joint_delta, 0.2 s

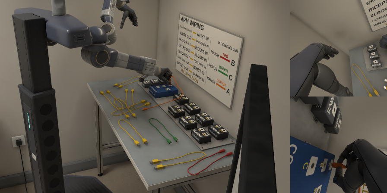R joints 2 69 -98 41 13 -44 25, 740 -76 864, 50 -59 -63, 76 65 0, 1, tips 15 36 106, 18 58 109, 6 45 62, -10 43 55, -22 42 51. L joints -41 95 52 81 -66 -98 -32, 574 161 1214, 0 0 -100, -100 0 0, 96, tips 15 12 123, 21 -106 124, 4 -106 125, -13 -107 122, -28 -104 102. Torso joints 599. Base. Camera -633 -1304 1637, 62 66 -43, 74 -67 3

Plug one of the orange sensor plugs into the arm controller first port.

R496490497488501507503499t505518490i505480485m500499500r500500500l500500500 L502501500495500501502500 B500500500
